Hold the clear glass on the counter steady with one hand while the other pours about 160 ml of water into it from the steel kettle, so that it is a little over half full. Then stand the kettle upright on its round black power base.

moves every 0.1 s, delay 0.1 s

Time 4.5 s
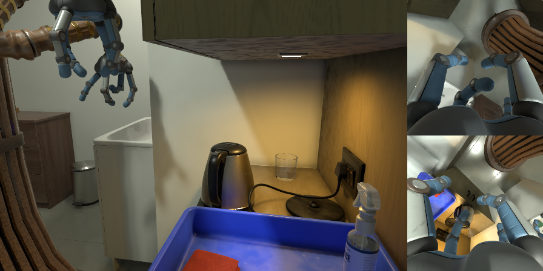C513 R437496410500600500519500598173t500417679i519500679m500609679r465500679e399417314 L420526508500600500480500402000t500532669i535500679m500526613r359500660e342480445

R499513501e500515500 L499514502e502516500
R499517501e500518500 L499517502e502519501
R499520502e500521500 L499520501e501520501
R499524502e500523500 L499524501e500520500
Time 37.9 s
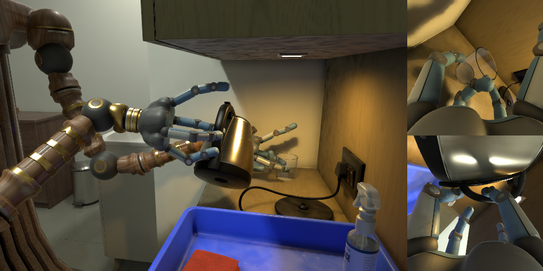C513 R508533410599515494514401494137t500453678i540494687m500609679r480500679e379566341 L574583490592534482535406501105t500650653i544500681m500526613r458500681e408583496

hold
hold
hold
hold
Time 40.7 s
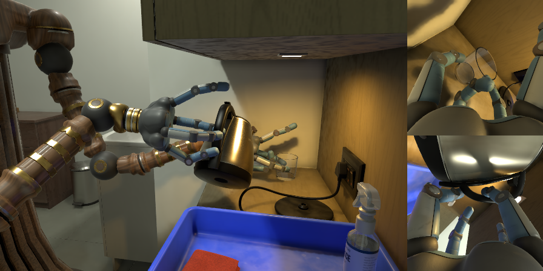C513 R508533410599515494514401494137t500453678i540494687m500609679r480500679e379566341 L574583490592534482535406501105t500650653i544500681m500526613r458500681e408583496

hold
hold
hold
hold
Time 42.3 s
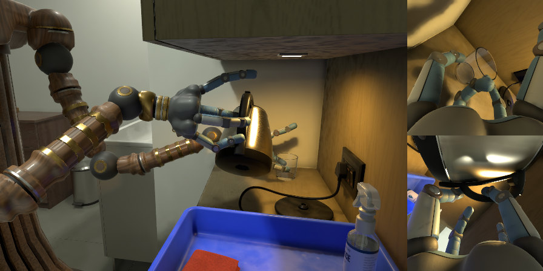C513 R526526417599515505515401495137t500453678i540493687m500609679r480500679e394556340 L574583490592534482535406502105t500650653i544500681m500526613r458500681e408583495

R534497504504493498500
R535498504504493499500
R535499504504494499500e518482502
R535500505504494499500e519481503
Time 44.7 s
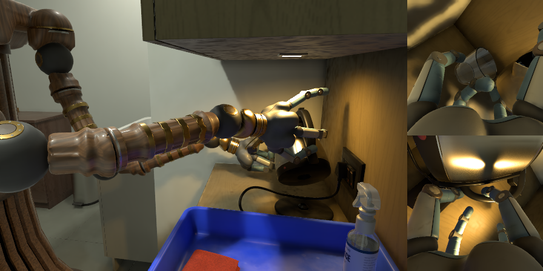C513 R578538433592517535515402509137t500453678i540494687m500609679r480500679e425527352 L574583490592534482535406502105t500650653i544500681m500526613r458500681e407583496

hold
hold
hold
hold
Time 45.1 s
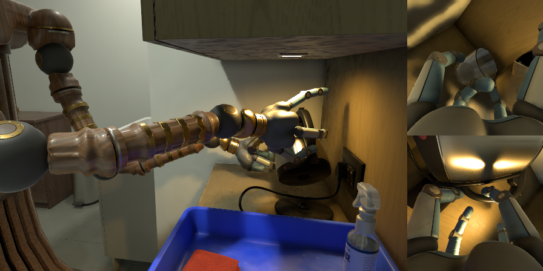C513 R578538433592517535515402509137t500453678i540494687m500609679r480500679e425527352 L574583490592534482535406502105t500650653i544500681m500526613r458500681e407583496

hold
hold
hold
hold
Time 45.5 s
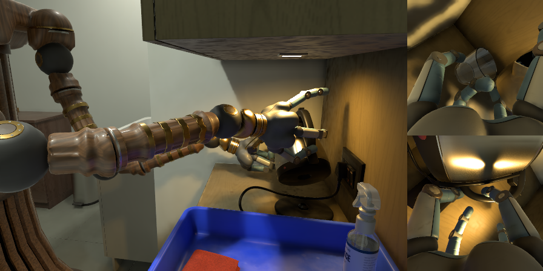C513 R578538433592517535515402509137t500453678i540494687m500609679r480500679e425527352 L574583490592534482535406502105t500650653i544500681m500526613r458500681e407583496

hold
hold
hold
hold
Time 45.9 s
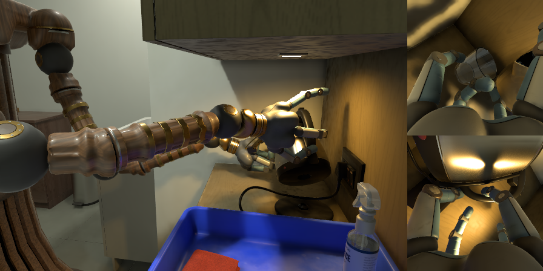C513 R578538433592517535515402509137t500453678i540494687m500609679r480500679e425527352 L574583490592534482535406502105t500650653i544500681m500526613r458500681e407583496

hold
hold
hold
hold
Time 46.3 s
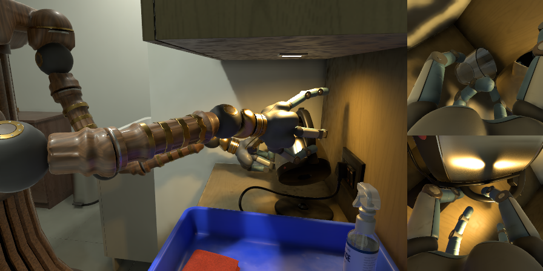C513 R578538433592517535515402509137t500453678i540494687m500609679r480500679e425527352 L574583490592534482535406502105t500650653i544500681m500526613r458500681e407583496

hold
hold
hold
R498495502502501501500
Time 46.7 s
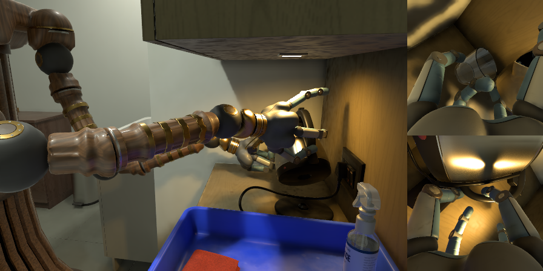C513 R578538433592517535515402509137t500453678i540494687m500609679r480500679e425527352 L574583490592534482535406502105t500650653i544500681m500526613r458500681e407583496

R498494504500501501500
R497494505499500500500
R497494505500501500500e506490503
R498494504500501500500e507490504
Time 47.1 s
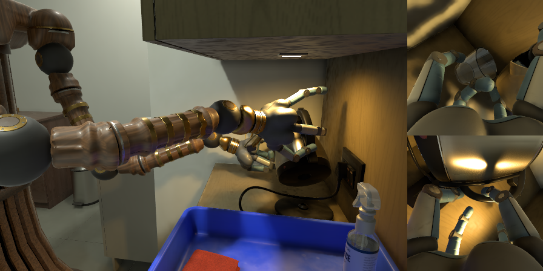C513 R577538435592520533516402514137t500453678i540494687m500609679r480500679e426525352 L574583490592534482535406502105t500650653i544500681m500526613r458500681e407583496

R498492504499501500500e506493505
R498494504500501501500e505496506
R498493504500500501500e505496506
R497494504499500500500e506496506
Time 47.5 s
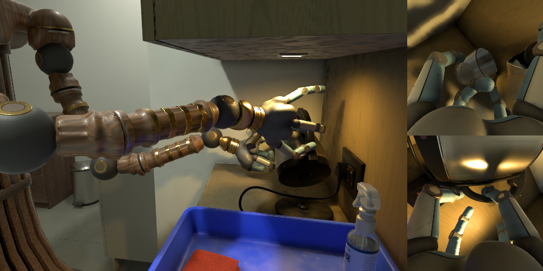C513 R578536436593522530516403520137t500453678i540494687m500609679r480500679e428520352 L574583490592534482535406502105t500650653i544500681m500526613r458500681e407583496

R497494504499501500500e505497506
Re504500506
R498495501
hold
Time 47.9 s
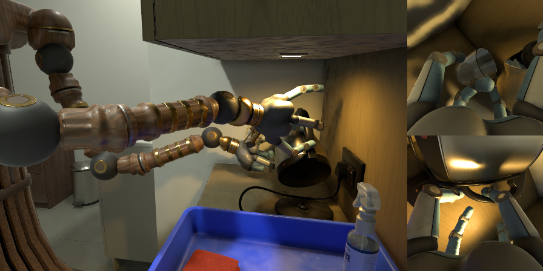C513 R577536438593524528517404524137t500453678i539494687m500609679r480500679e429518353 L574583490592534482535406502105t500650653i544500681m500526613r458500681e407583496

hold
hold
R498495501
R498495502502500500500
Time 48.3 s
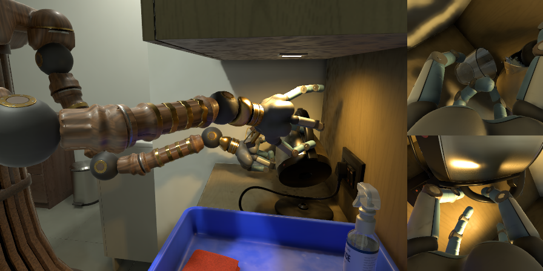C513 R577536437593524529517404524137t500453678i540494687m500609679r480500679e429518353 L574583490592534482535406502105t500650653i544500681m500526613r458500681e407583496

R498494502501500500500
R498494502501500500500
R498495502
R498495502502499500500
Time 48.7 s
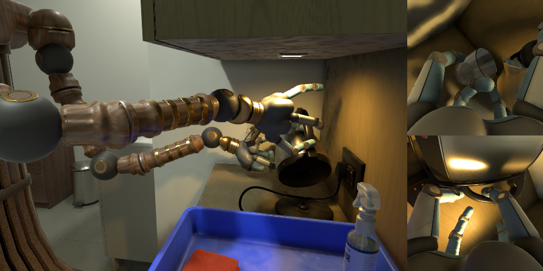C513 R577535438593524528517405526137t500453678i540494687m500609679r480500679e430516353 L574583490592534482535406502105t500650653i544500681m500526613r458500681e407583496

R498495501501499500500
R498494501
hold
hold
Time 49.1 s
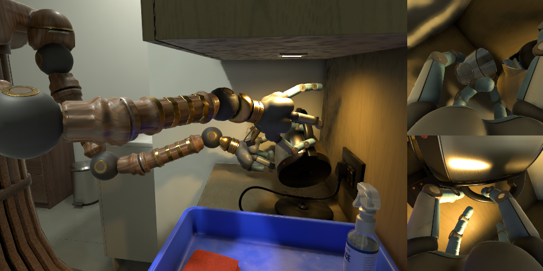C513 R577535439593525528517406528137t500453678i540494687m500609679r480500679e430515353 L574583490592534482535406502105t500650653i544500681m500526613r458500681e407583496

hold
hold
hold
R497496500502500499500
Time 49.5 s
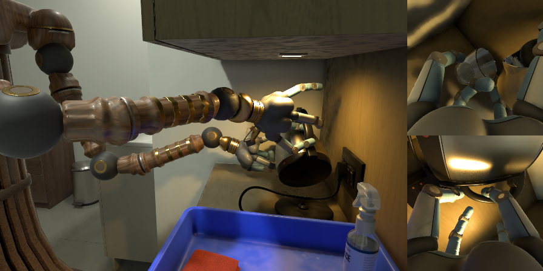C513 R578535439593525528517406528137t500453678i539494687m500609679r480500679e430515353 L574583490592534482535406502105t500650653i544500681m500526613r458500681e407583496

R497495501501500499500
R498494501501501500500
hold
R498495502501500500500
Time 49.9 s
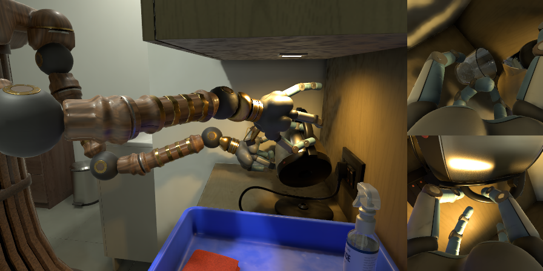C513 R577534439593525527517406530137t500454678i539494687m500609679r480500679e431514354 L574583490592534482535406502105t500650653i544500681m500526613r458500681e407583496

hold
hold
hold
hold
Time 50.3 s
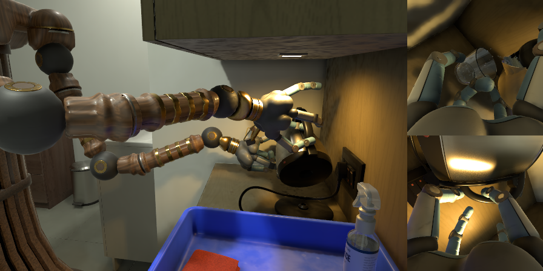C513 R577534440593526527517407532137t500454678i539494687m500609679r480500679e431513354 L574583490592534482535406502105t500650653i544500681m500526613r458500681e407583496

hold
R497495502502500500500
R497493502501500500500
R498494502
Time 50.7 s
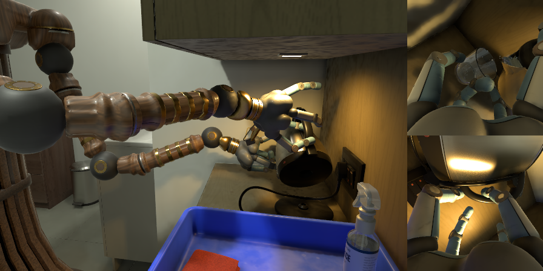C513 R577534440593526527517407532137t500454678i539494687m500609679r480500679e431513354 L574583490592534482535406502105t500650653i544500681m500526613r458500681e407583496

hold
hold
hold
hold
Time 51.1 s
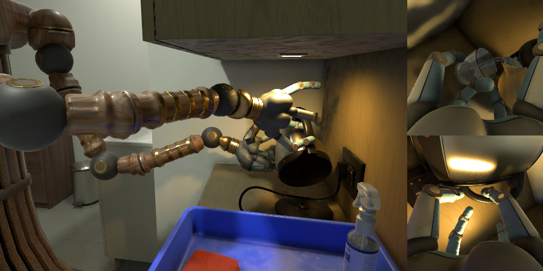C513 R577533440593526526517407533137t500454678i538494687m500609679r480500679e432512354 L574583490592534482535406502105t500650653i544500681m500526613r458500681e407583496

R498499496505500499500
R498502491508499499500
R498502489511499500500
R498499490512500500500
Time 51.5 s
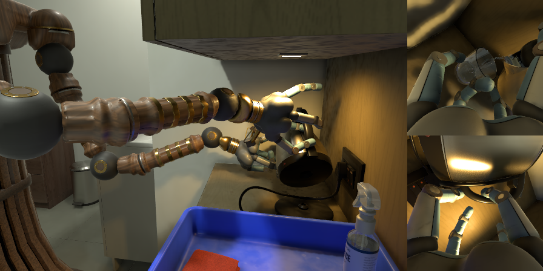C513 R577535438593524528516405528137t500454678i538494687m500609679r480500679e430515353 L574583490592534482535406502105t500650653i544500681m500526613r458500681e408583496

R498498492512500500500
R498498493512500500500
R498497493511500499500
R497498495509500499500
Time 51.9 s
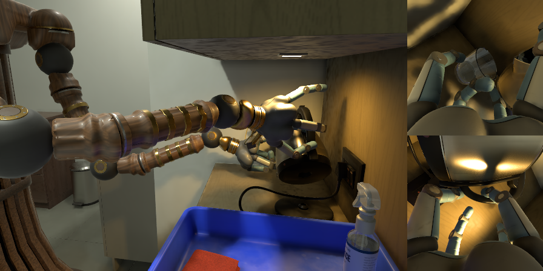C513 R577536434593520531516403515137t500454678i538494687m500609679r480500679e427522351 L574583490592534482535406502105t500650653i544500681m500526613r458500681e408583496

R498499496509500500500
R498499497508500500500
R498499498506500500500
hold
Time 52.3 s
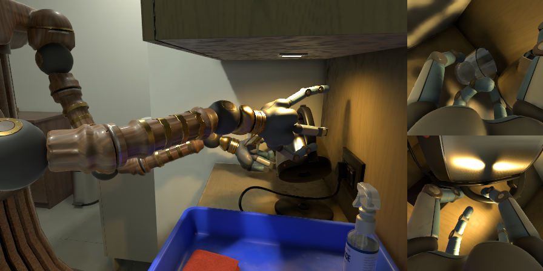C513 R577537432593518533516402508136t500454678i539494687m500609679r480500679e425526351 L574583490592534482535406502105t500650653i544500681m500526613r458500681e408583496

hold
hold
hold
hold
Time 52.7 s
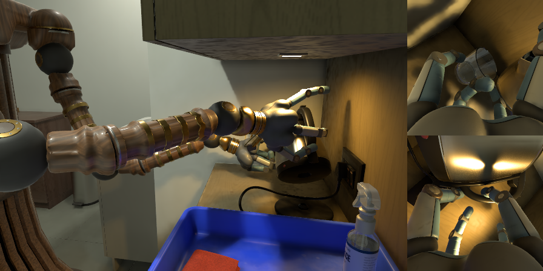C513 R577537432593518533516402508136t500454678i539494687m500609679r480500679e424527351 L574583490592534482535406502105t500650653i544500681m500526613r458500681e408583496

R498495503502500500500
R498494505500500500500
R498494506499500500500
R498495506499500500500
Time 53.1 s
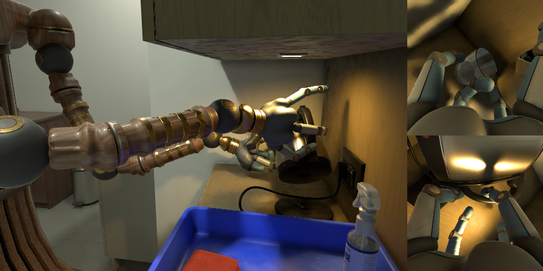C513 R577536433593519532516402512136t500454678i539494687m500609679r480500679e425525351 L574583490592534482535406502105t500650653i544500681m500526613r458500681e408583496

R498495506499500500500
R498494505499500500500
R498494505499500500500
R498495505499500500500
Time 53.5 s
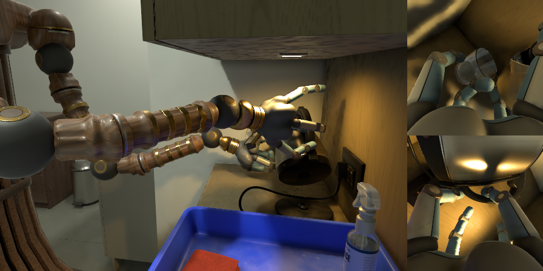C513 R577536436593521531516403519136t500454678i539494687m500609679r480500679e427522352 L574583490592534482535406502105t500650653i544500681m500526613r458500681e407583496

R498495506499500500500
R498494506499500500500e506491505
R497494505500500500500e507491505
R498494503501500500500e504495504
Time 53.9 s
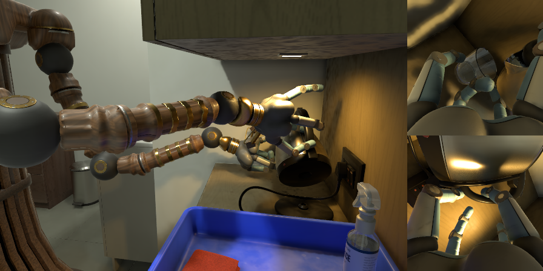C513 R577535438593523529516405525136t500454678i539494687m500609679r480500679e429518353 L574583490592534482535406502105t500650653i544500681m500526613r458500681e407583496

R498494502501500500500e504498505
R498494502501500500500e504498505
R498494502501500500500e504498505
R498494502501500500500e504498505
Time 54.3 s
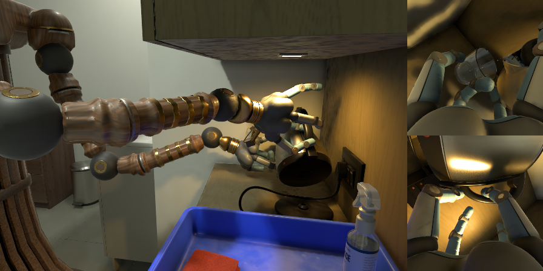C513 R577535439593524528516406528136t500454678i538494687m500609679r480500679e430515353 L574583490592534482535406502105t500650653i544500681m500526613r458500681e408583496

R498494502501500500500e503497504
R498494502501500500500e503499505
Re502501504
R497496501
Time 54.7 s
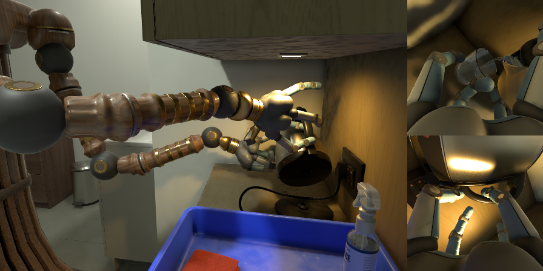C513 R578534440593525527516406531136t500454678i538494687m500609679r480500679e431513354 L574583490592534482535406502105t500650653i544500681m500526613r458500681e407583496

hold
R498496500
hold
hold
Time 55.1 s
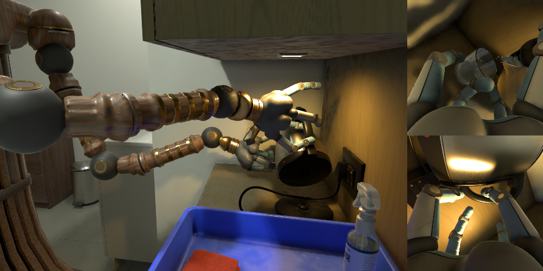C513 R577534440593525527516406531136t500454678i538494687m500609679r480500679e431513354 L574583490592534482535406502105t500650653i544500681m500526613r458500681e407583496

R498495501502500500500
R498495501501500500500
hold
R498495501501500500500
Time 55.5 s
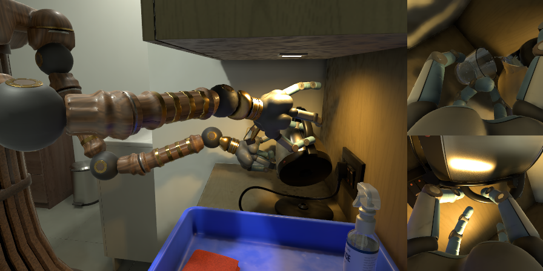C513 R577534440593526527517407533136t500454678i538494687m500609679r480500679e432512354 L574583490592534482535406502105t500650653i544500681m500526613r458500681e407583496

hold
R498494500501500499500
hold
R498496500
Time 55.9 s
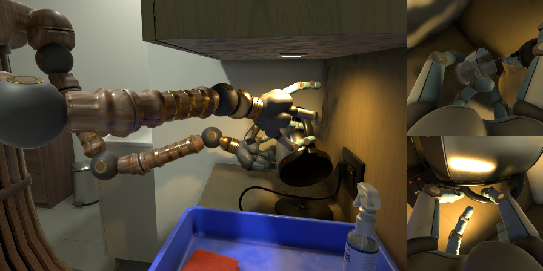C513 R577533440593526526516408535136t500454678i538494687m500609679r480500679e432511354 L574583490592534482535406502105t500650653i544500681m500526613r458500681e407583496

hold
hold
hold
hold
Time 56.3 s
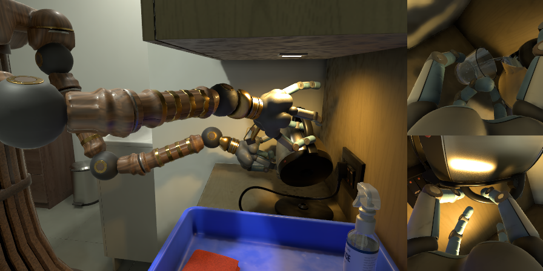C513 R578533440593526526516408535136t500454678i537494687m500609679r480500679e432511354 L574583490592534482535406502105t500650653i544500681m500526613r458500681e407583496

R498495501502500501500
R498494502
R497493503501500500500
R497494503501500500500
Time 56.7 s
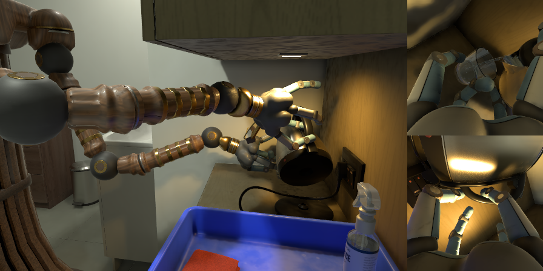C513 R578533441593527526517408536136t500455678i537494686m500609679r480500679e432509354 L574583490592534482535406502105t500650653i544500681m500526613r458500681e407583496

R498495502
R498496501502500500500
hold
hold
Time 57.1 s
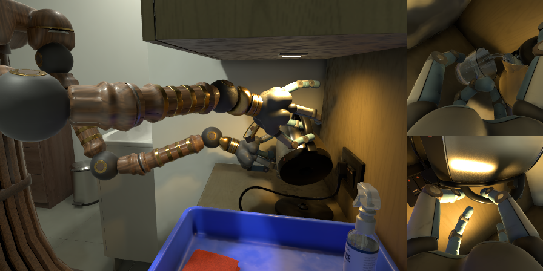C513 R577532442593528526517409537135t500455678i537494686m500609679r480500679e433508355 L574583490592534482535406502105t500650653i544500681m500526613r458500681e407583496

hold
hold
R498496500502500500500
R498496501501500500500
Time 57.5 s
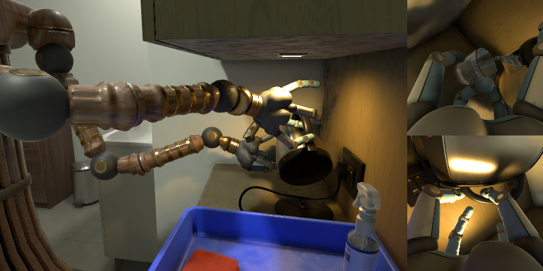C513 R577532442593528526517409537135t500455678i537494686m500609679r480500679e433508355 L574583490592534482535406502105t500650653i544500681m500526613r458500681e407583496

hold
R498495501501500499500
R498495501
R498496501501500500500t500487501
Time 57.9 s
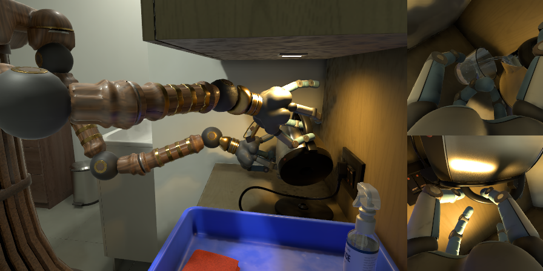C513 R577532442593528525516410539135t500455678i537494686m500609679r480500679e433508355 L574583490592534482535406502105t500650653i544500681m500526613r458500681e407583496

Rt500481502
Rt500478501
Rt500485501
R497496500t500498501
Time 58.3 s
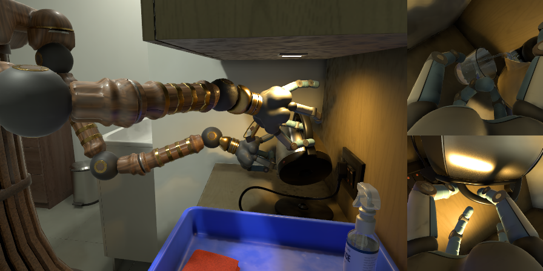C513 R578532442593528525517410540156t500435679i532488685m500609679r480500679e433507355 L574583490592534482535406502105t500650653i544500681m500526613r458500681e407583496

Rt500514501
hold
hold
R498496500501500500500
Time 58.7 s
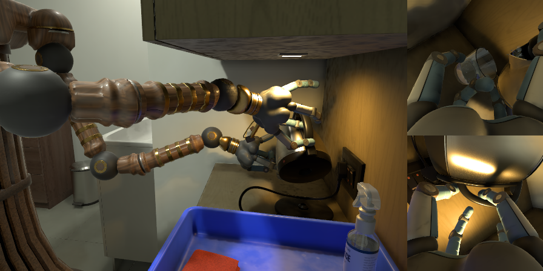C513 R577532442593528525517410540150t500440681i531493685m500609679r480500679e433507355 L574583490592534482535406502105t500650653i544500681m500526613r458500681e407583496

R498497500
R498497500501500499500
R498497500501500499500
R498497500501500500500
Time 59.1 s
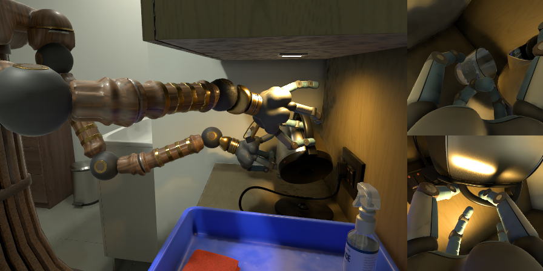C513 R577532442593529524517411542149t500441681i531494685m500609679r480500679e434506355 L574583490592534482535406502105t500650653i544500681m500526613r458500681e407583496

R498496500501500500500
R497497499501500500500
R497497499501500500500
hold
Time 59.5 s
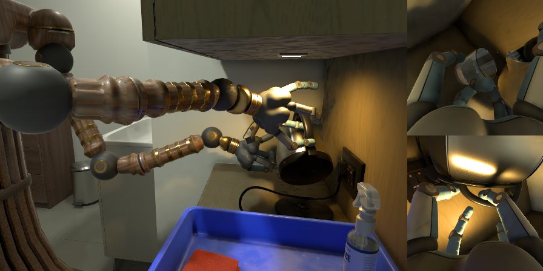C513 R577533442593530523517412544149t500441681i531494685m500609679r480500679e434506355 L574583490592534482535406502105t500650653i544500681m500526613r458500681e407583496

hold
hold
hold
R498496500501500499500
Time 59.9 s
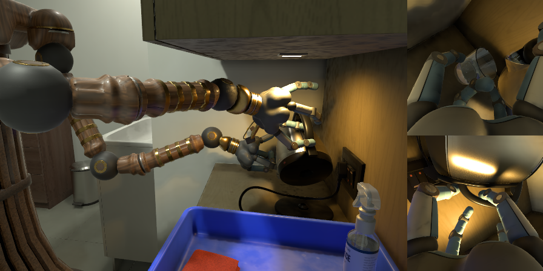C513 R577533442593530523517412545149t500441681i531494685m500609679r480500679e434505355 L574583490592534482535406502105t500650653i544500681m500526613r458500681e407583496

R498497500
R498498501501500500500
R498498501500500500500
R498497500
